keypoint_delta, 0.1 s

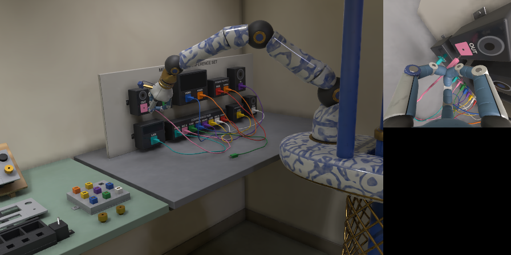R -175 324 1522, -42 76 50, 43 -32 84, 0, tips 0 -9 134, 4 3 130, -8 6 134. Base. Camera 526, -1 26 97, 100 5 0

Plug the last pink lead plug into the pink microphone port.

R495498503506501501502504493t500511492i490494493m514491488 B500500500
